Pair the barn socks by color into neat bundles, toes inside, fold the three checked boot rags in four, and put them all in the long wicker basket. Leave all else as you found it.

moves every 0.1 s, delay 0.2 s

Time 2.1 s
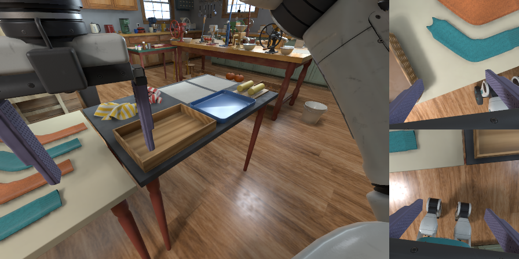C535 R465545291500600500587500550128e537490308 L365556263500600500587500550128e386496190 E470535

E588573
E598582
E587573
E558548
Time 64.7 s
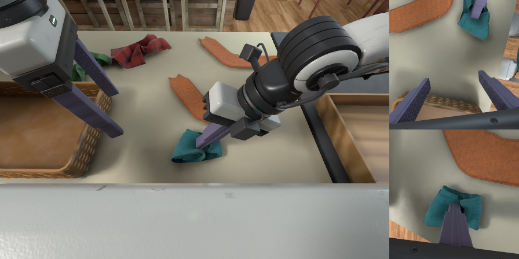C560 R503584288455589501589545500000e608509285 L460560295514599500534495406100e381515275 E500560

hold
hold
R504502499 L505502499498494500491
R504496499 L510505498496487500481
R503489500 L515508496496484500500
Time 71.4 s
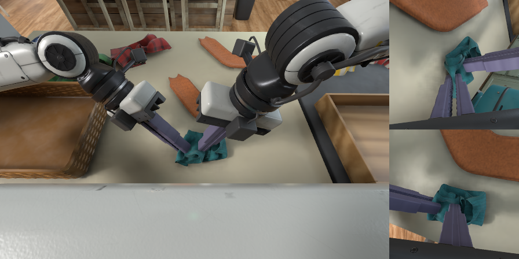C560 R506583286466594500594534499000e603504286 L495583284562574474568433471007e382537276 E500560

R510503500
R510503500
R510503500
R510503500e509500493
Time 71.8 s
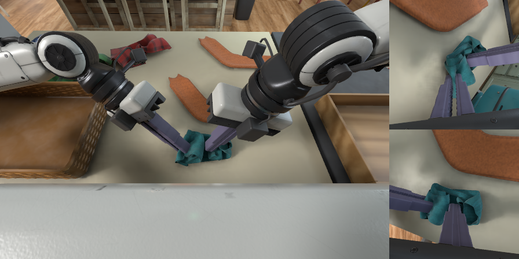C560 R510584286466594500594534500000e608505284 L495583284562574474569433472007e382537276 E500560

R510503500
R511502501
R512502501
R513502500
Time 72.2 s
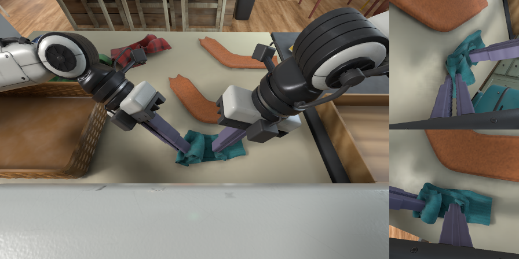C560 R514585286465594500594535500000e612506280 L495584284562574474568433472008e382537277 E500560

R513502500
R513502500
R513501500
R513500500
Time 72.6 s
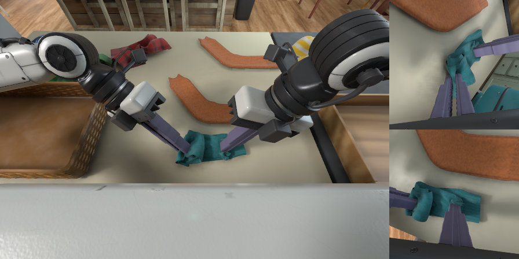C560 R520585286465594500594535500000e617509276 L495584284562574474568433472008e382537276 E500560

R513500501
R512500501
R512500501
R512501501
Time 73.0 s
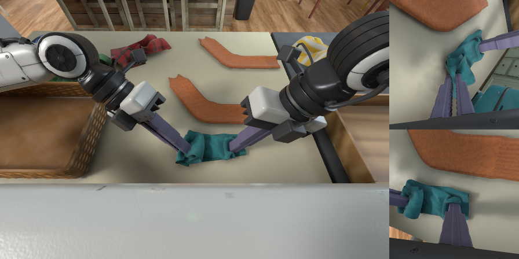C560 R526585286465594500594535500000e622511270 L495584284562574474568433472007e382537276 E500560

R511500501
R511494501500500497500
R511487503500500494500
R509482504500500494500e495484500
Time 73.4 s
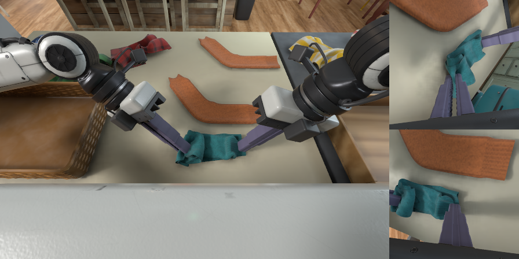C560 R531585286466594500594534500000e625512266 L495584284562574474569433472007e382537276 E500560

R509479504500500494500
R508481503500500494500
R506485503500500494500
R503492501
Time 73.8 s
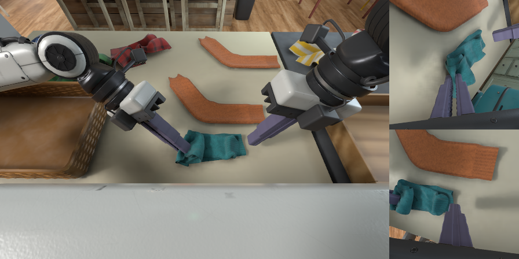C560 R535576288475597500597525500000e623506266 L495583284562574474569433472008e382537277 E500560

hold
hold
hold
R503499504500500498510 L499498500502498504500
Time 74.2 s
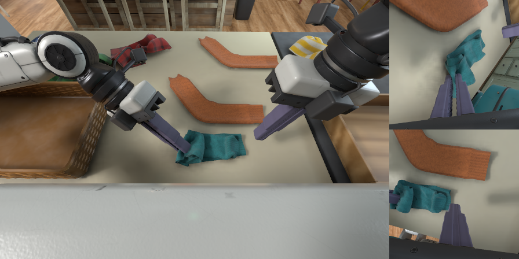C560 R536573288479598500598521500000e622504267 L495583284562574474569433472007e382537276 E500560

R506497509500500497509 L497495500503497507500
R507495513500500497500 L496492500503497509500
R509494515500500496511 L496491499503497509500e506481508
R511493517500500496500 L497490499503497508500
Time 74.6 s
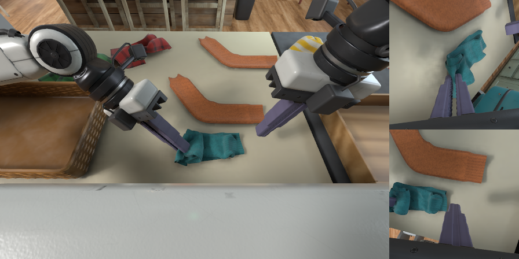C560 R538572292482598500598518500000e621503268 L494581284556580479575440472007e384532279 E500560

R512492520500500496507 L497490500503496509500
R513492522500500496500 L499491500502494510500
R514491523500500497511 L500491500503492512500
R515490524500500497500 L501492500503492513500
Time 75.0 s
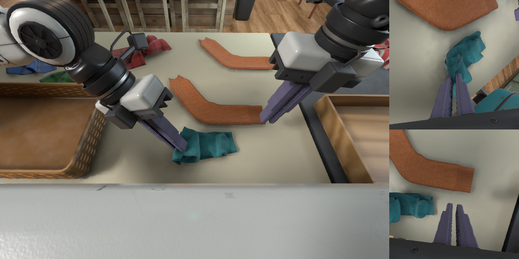C560 R543570300488599500599512500015e620503269 L492578284545588486585453475007e388525283 E500560

R515490525501500496504 L501492499502491513500
R515491526501500496500 L501493500502491512500
R515492526500500496503 L502494500502491512500e529473511
R515493525500500496500e492495505 L504496500502490513500
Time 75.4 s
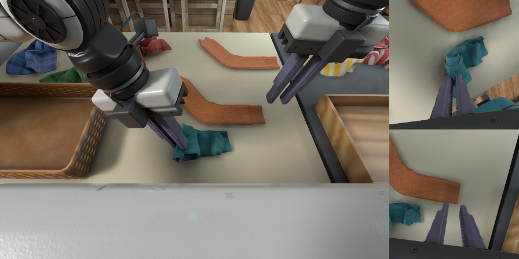C560 R550566311493600500600507500023e618502271 L493575284529596494595471485007e399515290 E500560

R514494524501500496504e491493505 L506497500501490514500
R512494524501500497500 L509497500500490513500
R511497523501500497500 L510498501500489513500
R511499522502500498500 L510499501500489513500
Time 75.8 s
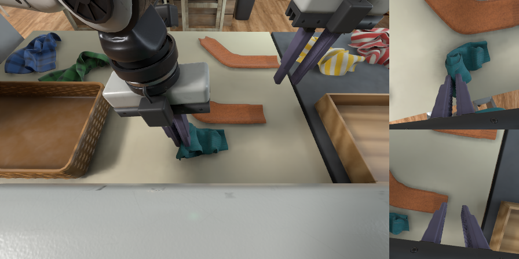C560 R556562322498600500600502500030e615499274 L496572284509600499600491500007e415503295 E500560

R510502521503500499500 L511500501500490512500
R509504522504500499500 L511501501500490510500
R509505523504500500500 L510503501499490509500
R509505524504500500500 L509504501498491508500
